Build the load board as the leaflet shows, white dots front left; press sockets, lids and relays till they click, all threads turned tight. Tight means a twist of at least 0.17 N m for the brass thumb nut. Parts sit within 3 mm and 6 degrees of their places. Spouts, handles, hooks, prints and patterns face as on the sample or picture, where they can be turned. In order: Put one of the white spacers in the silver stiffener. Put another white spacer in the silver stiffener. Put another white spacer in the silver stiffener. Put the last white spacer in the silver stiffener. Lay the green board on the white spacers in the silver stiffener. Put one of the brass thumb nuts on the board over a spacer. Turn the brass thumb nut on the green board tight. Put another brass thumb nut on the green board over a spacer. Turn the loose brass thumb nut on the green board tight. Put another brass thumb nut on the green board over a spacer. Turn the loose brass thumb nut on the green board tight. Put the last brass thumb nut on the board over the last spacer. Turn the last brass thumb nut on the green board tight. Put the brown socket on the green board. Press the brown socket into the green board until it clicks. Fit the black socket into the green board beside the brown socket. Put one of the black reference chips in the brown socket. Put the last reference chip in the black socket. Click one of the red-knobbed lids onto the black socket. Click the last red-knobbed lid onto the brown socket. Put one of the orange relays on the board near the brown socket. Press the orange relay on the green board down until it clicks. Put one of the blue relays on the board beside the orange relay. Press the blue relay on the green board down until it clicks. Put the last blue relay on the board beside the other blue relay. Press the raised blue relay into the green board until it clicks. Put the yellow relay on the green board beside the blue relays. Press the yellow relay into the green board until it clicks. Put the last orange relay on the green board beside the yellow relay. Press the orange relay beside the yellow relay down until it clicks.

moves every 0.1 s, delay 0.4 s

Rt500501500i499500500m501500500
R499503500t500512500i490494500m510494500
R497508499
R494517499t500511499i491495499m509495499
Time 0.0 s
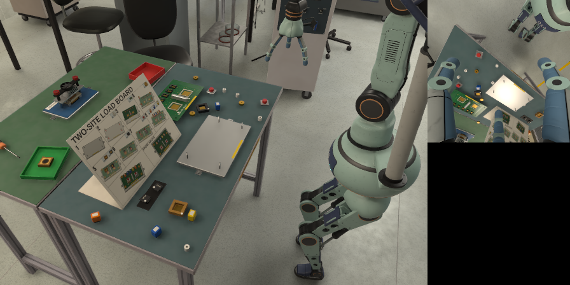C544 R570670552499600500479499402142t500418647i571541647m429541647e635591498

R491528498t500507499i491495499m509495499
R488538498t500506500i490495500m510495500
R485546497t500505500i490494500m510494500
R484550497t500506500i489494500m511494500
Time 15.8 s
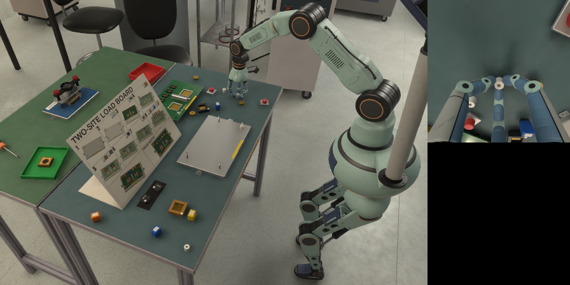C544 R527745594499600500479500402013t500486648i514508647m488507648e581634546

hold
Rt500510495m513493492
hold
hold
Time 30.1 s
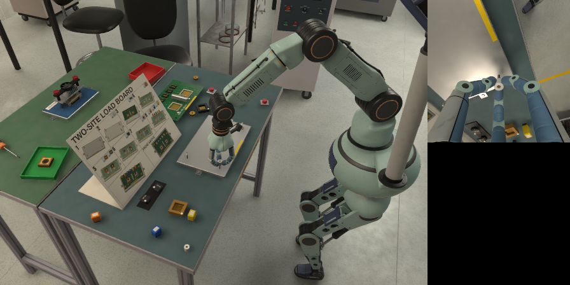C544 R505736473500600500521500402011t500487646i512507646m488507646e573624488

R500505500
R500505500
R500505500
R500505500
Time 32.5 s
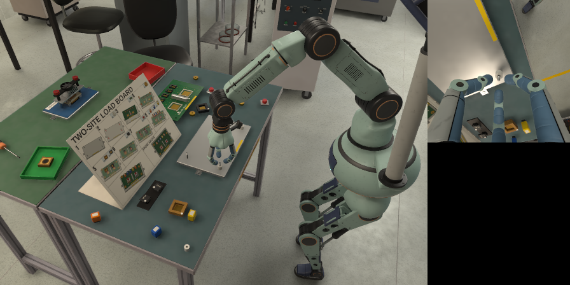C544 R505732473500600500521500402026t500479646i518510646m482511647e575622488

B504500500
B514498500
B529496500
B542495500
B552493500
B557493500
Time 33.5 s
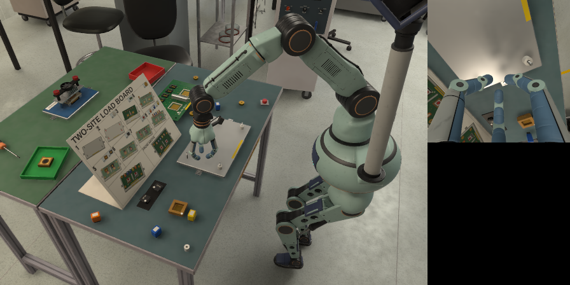C544 R482732480500600500521500402026t500479646i518510646m482511647e552622496

B515498500
hold
hold
hold
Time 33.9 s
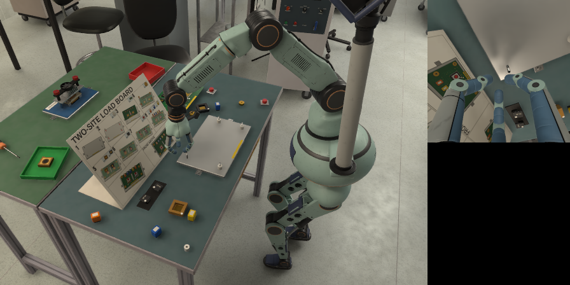C544 R463733488500600499520499402026t500479646i518510646m482511647e534622503

hold
hold
hold
hold
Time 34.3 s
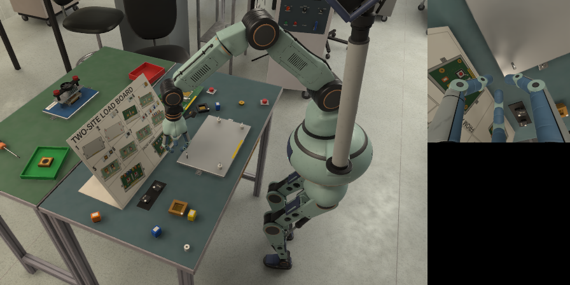C544 R463732487500600500520500402026t500479646i518510646m482511647e534622503

R501496495
R501493489
R504493476
R506495463t500499500i501501500
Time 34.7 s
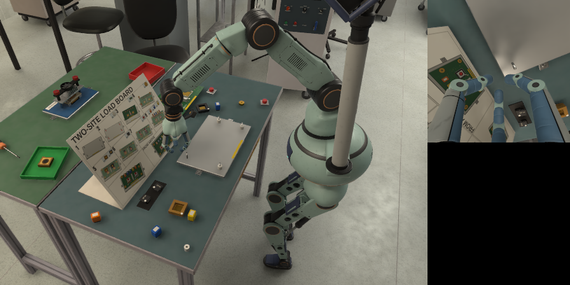C544 R463732487500600500520500402026t500479646i518510646m482511647e533622503

R507497451
R508499444
R509500442
R509500442
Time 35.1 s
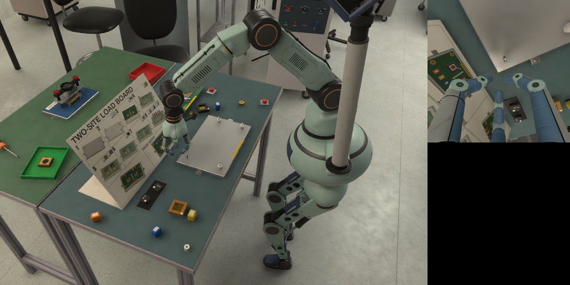C544 R465730477500600500520500402026t500479646i518510646m482511647e535621499

R509500441
R508500442
R509500442
R509500441
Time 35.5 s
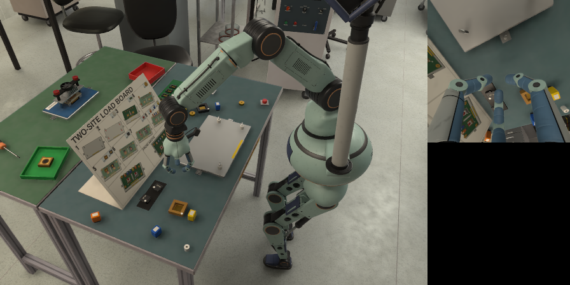C544 R468729452500600500520500402027t500478646i519511646m482511647e535624487

R509500441
R509501442
R508502442
R508504444
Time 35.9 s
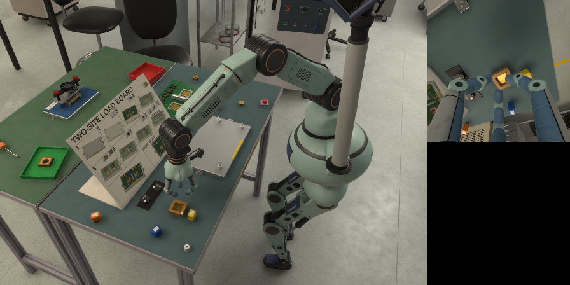C544 R472729426500600500520500402027t500478646i519511646m482511647e536632473

R507510452
R506516462
R503517478
R501514491
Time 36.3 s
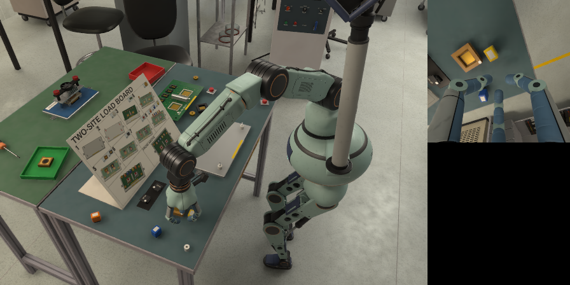C544 R476730401501600500521500402027t500478646i519511646m482511647e536646459

R500508498
hold
hold
hold
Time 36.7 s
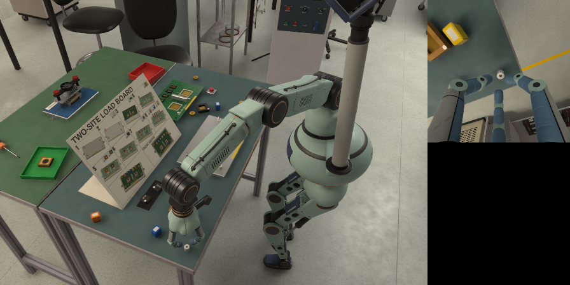C544 R478736390501600500521500402027t500478646i519511646m482511647e537658451

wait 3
R500504499
R501509499
R501513499
R501515500t500505500i496497500m505497500
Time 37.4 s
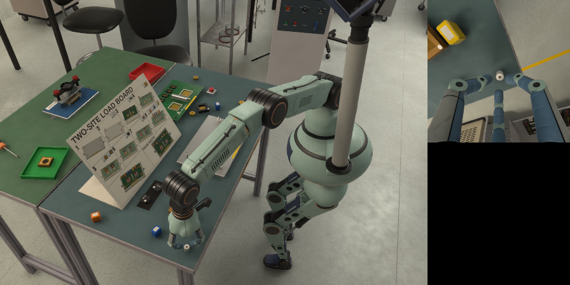C544 R477737390500600500521499402027t500478646i519511646m482511647e537658451

R500513500500501500500
R500510500m505497500
R500505500t500505500i496498500m505497500
R500502500t500505500i496498500m505497500
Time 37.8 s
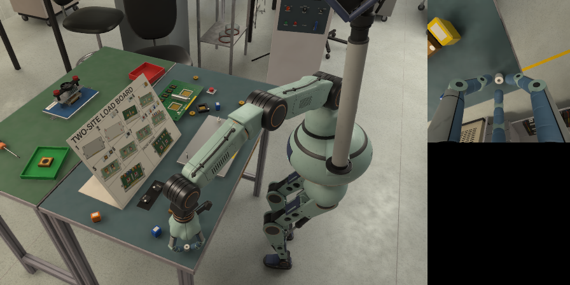C544 R478742390500600500521500402026t500479646i518511647m482510647e536660451

Ri496498500m505497500
Rt500502499i497498498m504498498
Rt500505497i492495495m509495494
Rt500509495i487492492m514492491
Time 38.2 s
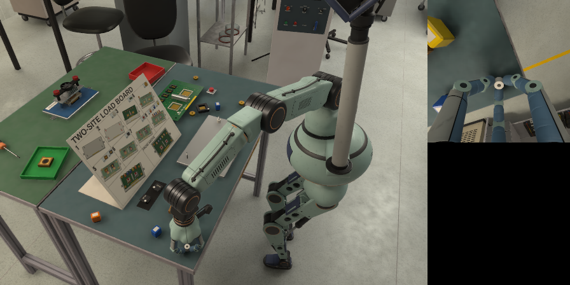C544 R478745390500600500520500402014t500485647i514508647m488507647e536662450

Rt500510494i486493492m514492491
Rm513493492
hold
Rt500509496
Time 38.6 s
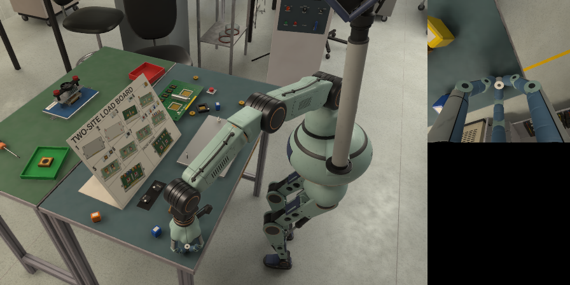C544 R478745390500600500520500402012t500486646i514507646m490506646e536662450

R500499500
R500493500
R500485501
R499474507
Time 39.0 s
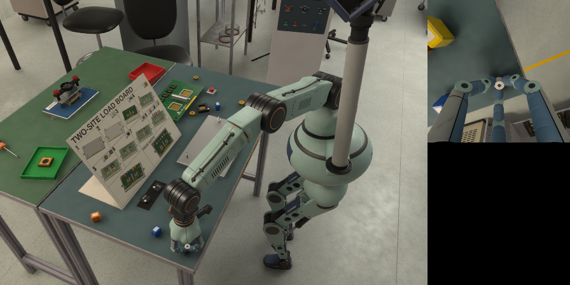C544 R478745390500600500520500402011t500487646i513507646m490506646e536662450

R499467517
R498470533
R497478547
R496488557
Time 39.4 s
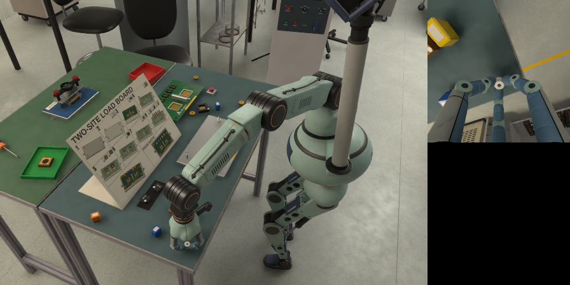C544 R478738391500600500520500402011t500486646i513507646m490506646e536657452

R497496560
R497500561
R497500561
R496500561
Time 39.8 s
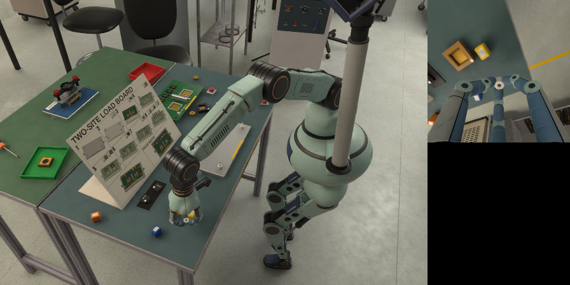C544 R476729413500600499520499402011t500487646i513507646m490506646e537637465

R496500561
R497500561
R497500560i486492492m512494493
R496500560
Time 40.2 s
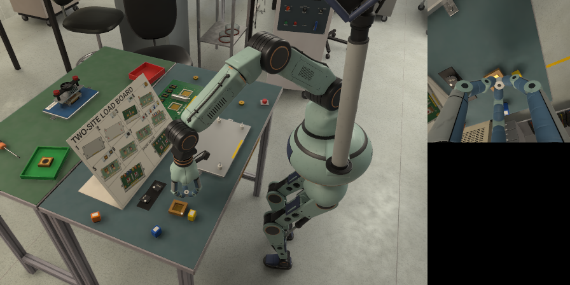C544 R475729440500600499520499402011t500487646i513507646m490506646e538625480

R496500560
R497502555
R498504545
R498506531
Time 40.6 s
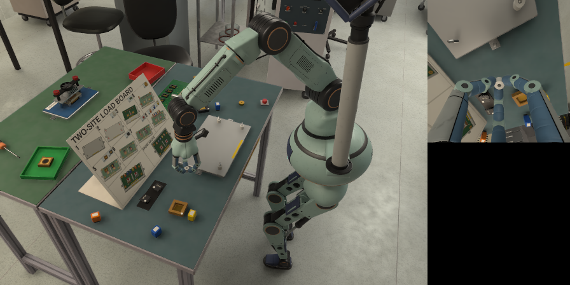C544 R473729467500600499520499402011t500486646i513507646m490506646e539618494

R499508517
R499505507
hold
hold
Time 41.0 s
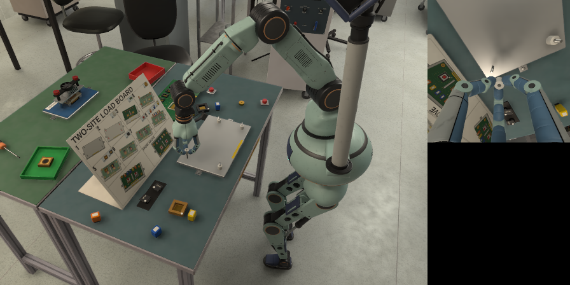C544 R473731484500600499520499402011t500486646i513507646m490506646e539616503

hold
hold
hold
hold
hold
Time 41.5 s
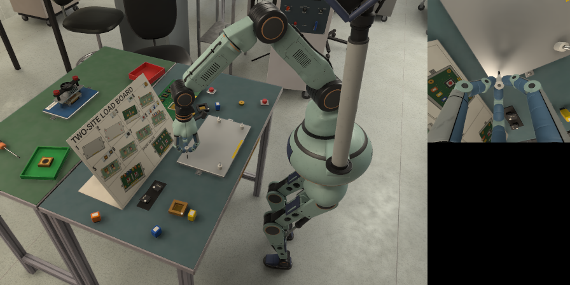C544 R472732486500600500520500402011t500486646i513507646m490506646e539616503

hold
R500502500
R500504500
R499505500
R499505500
R500505500t501509495m512495493
R500505500
R500505500
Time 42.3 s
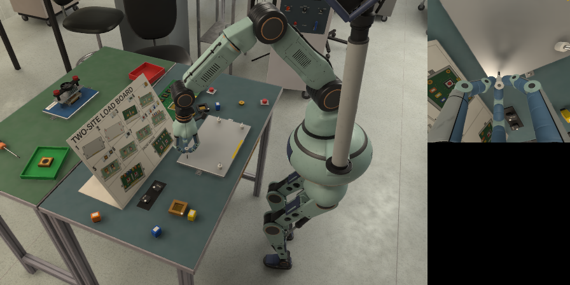C544 R472733486500600500520500402011t500486646i513507646m490506646e538617503

R500505500
R500506500
R500506500
R500505500
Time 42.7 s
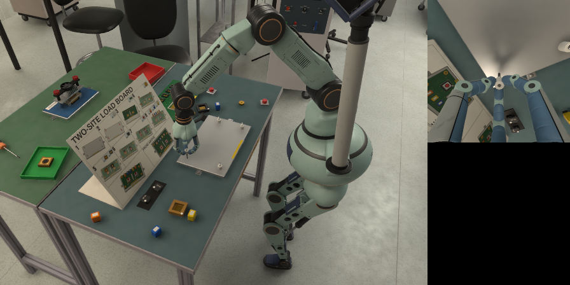C544 R472735486500600500520500402011t500487645i514507646m490506646e537618503

R500504500
R500505500
R500505500
R500505500
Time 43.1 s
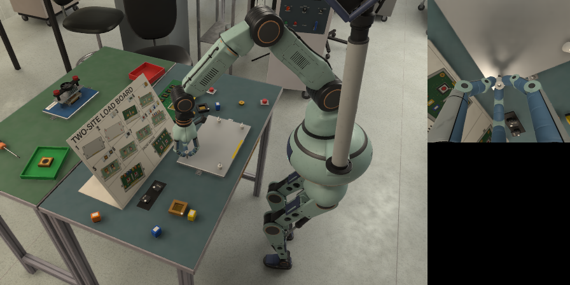C544 R472738486500600500520500402011t500487645i514507646m490506646e536619502

R500505500
R500505500
R500505500
R500504500
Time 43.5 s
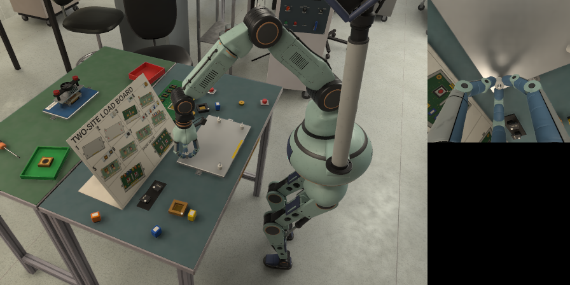C544 R472740486500600500519500402011t500487645i514507646m490506646e535620502

R500502500
hold
hold
Rt501506498i489495495m508496496
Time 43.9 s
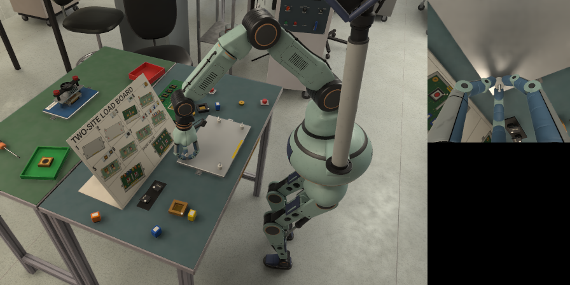C544 R472742486500600500519500402011t500487645i513507646m490506646e534621502

R500500500t500502499i497498499m502499499
Rt500499500i501501500m499501500
R500499500t500497500i503502500m497502500
R500494500t500496500i504502500m496502500
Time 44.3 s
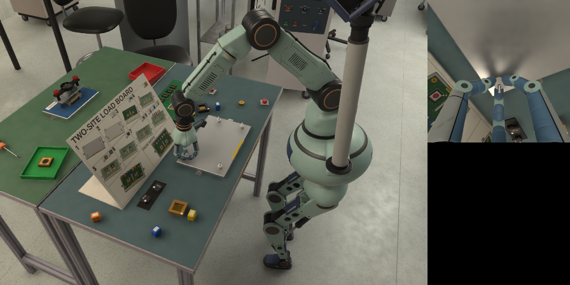C544 R472742486500600500519500402011t500486646i513507646m490506646e534621502

R500487500
R501479503m496502500
R502475510500502500500t500498500i501501500m497502500
R505478525500505500500i500501500m497502500
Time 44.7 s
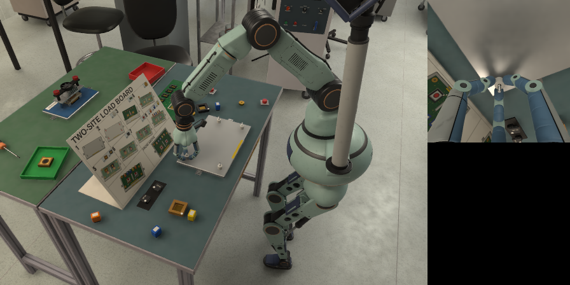C544 R472740486500600500519500402019t500483646i517509646m486508646e535621502

R508485539500508499500t500494500i504503500m494503500
R509493549500510499500t500494501
R508498556500512500500
R505499558500512500500
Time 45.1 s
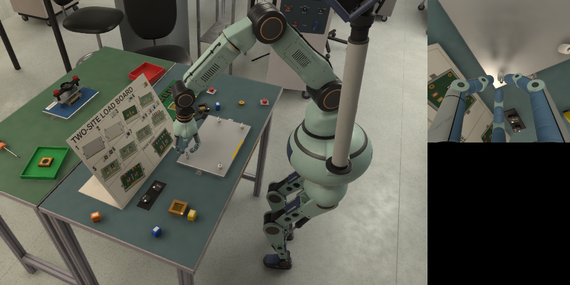C544 R474731493500600499514500401024t500480646i518510647m483510646e540615506

R500500558501511500500
R494500558501511500500
R489500557500511500500
R485500556500510500500
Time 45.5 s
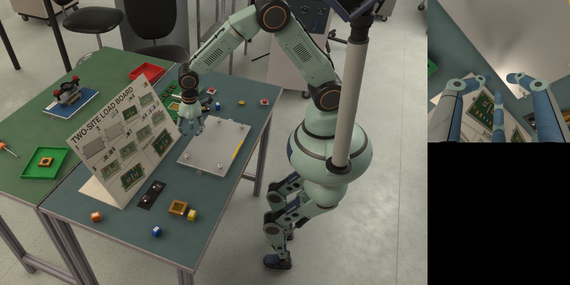C544 R477729514500600499499499400034t500475647i522512647m478512646e543612516

R481501555501509500500
R477501554501509500500
R475500552501508500500
R474500552501508500500
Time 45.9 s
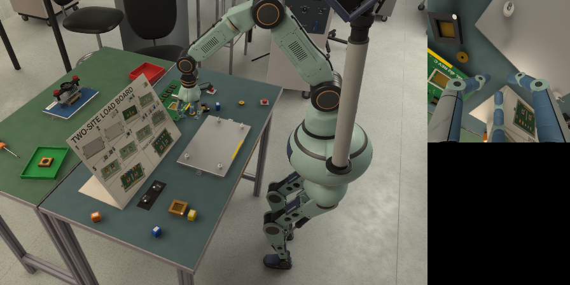C544 R472729540500600498483498401034t500475647i522512647m478512646e541615526

R474501551501508500500
R477504545501507500500
R480505538501506501500
R487506525500504501500
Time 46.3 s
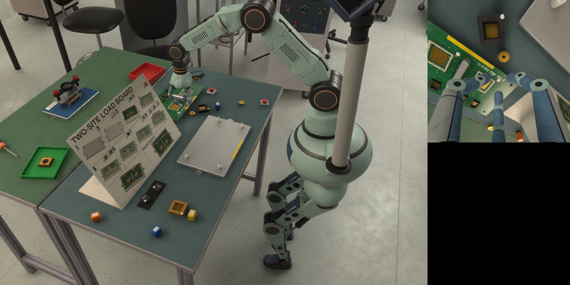C544 R461729566500600499469499405034t500475647i522512647m478512646e533626537

R493507513500502501500
R497505505
R499502501
hold
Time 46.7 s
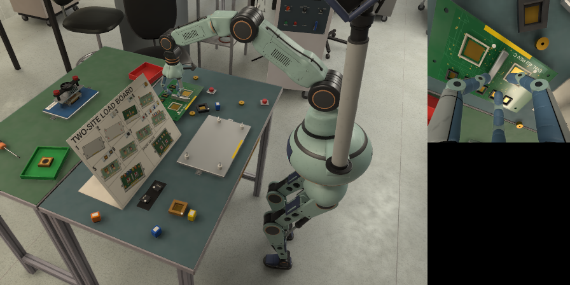C544 R454731580500600499462499408034t500475647i522512647m478512646e527639546

hold
hold
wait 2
R500504499
R500508499
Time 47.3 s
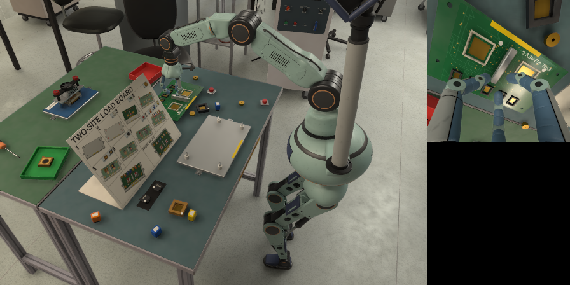C544 R453732581499600499461499408034t500475647i522512647m478512646e527640546

R501513499
R501515500
R500513500
R500510500
R500505500
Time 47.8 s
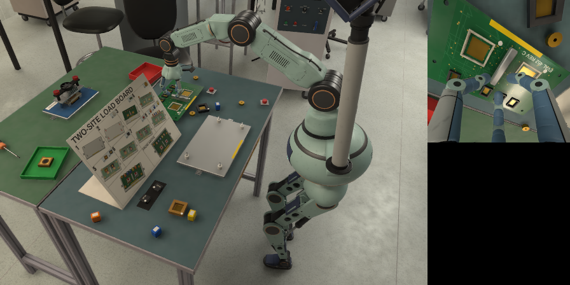C544 R453736581500600499461499408034t500475647i522512647m478512646e526642547

hold
R500500500t500506500i496498500m504498500
hold
Rt500506500i496498500m504498500
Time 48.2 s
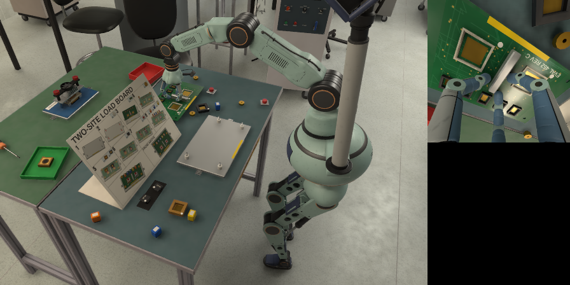C544 R453740581500600499461499408034t500475647i522512647m478512646e525644547

Rt500506500i495498500m504498500
Rt500501500i496498500m504498500
Ri496497500m504498500
Ri496497500m504498500
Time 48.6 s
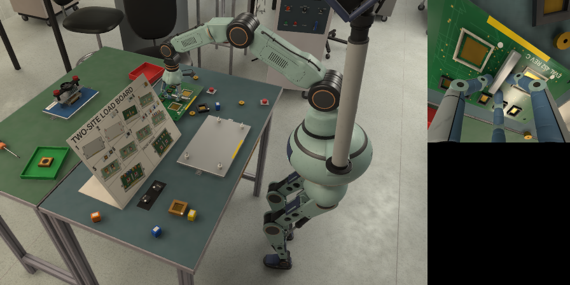C544 R453740581500600499461499408026t500480647i519511647m481511646e525644547

Ri495497500m504497500
Ri495497500m504497500
Ri495497499m500499500
Ri494496499
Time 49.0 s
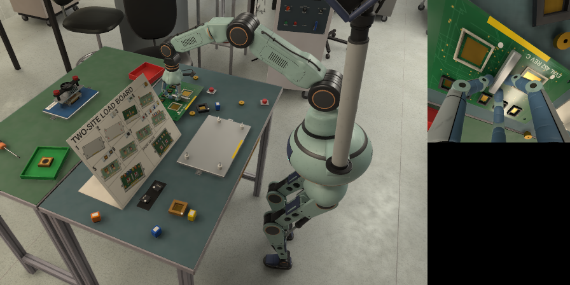C544 R453740581499600499461499408019t500481647i514508647m485509647e525643547

Ri494496499
hold
Rt500502499m501499499
Rt500515493i484488488m517490490
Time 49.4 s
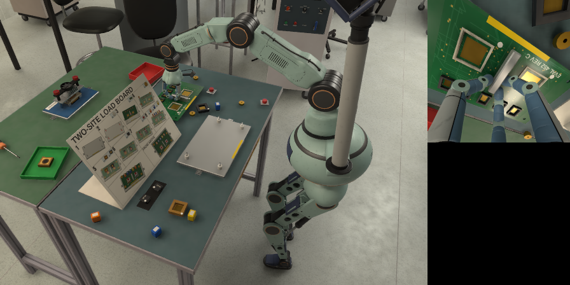C544 R453740581499600499461499408016t500480647i510507647m487508647e525643547

Rt500527485i470481473m530482477
Rt500534477i464476460m536478466
Ri467477463m531479470
Rm532479468
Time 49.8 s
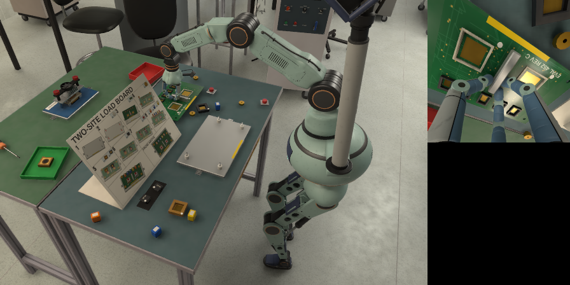C544 R453740581500600499461499408011t500481647i506506647m489507646e525643547

Ri468476464
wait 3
R500498500
hold
hold
R501491500
R503484499
R511476497i466477463
R522472494
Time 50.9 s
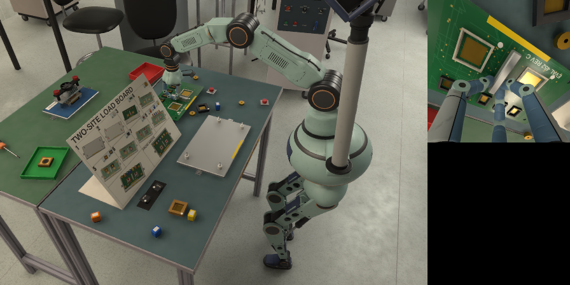C544 R453740581500600499461499408006t500483646i504506645m494506644e525644547

R537475490
R550485486
R557493484500500499500
R558496484
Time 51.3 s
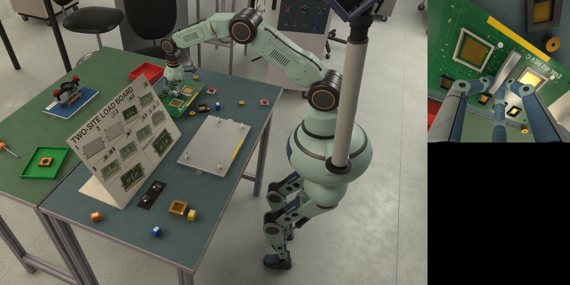C544 R458732580499600499461499408006t500483646i504506645m494506644e530635545

R555497481
R553498475
R548498465
R539498457
